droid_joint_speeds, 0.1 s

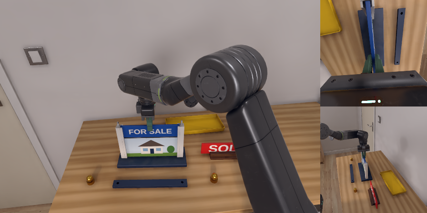R joints -38 45 57 0 78 -49, 580 328 184, 0 0 -100, -100 4 0, 7. Torso joints 412. Camera -43 293 682, 84 -1 -54, -3 -100 -3

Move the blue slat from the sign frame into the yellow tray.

[0.01, -0.10, -0.23, 0.00, 0.33, -0.01, 1.00, 0.000]
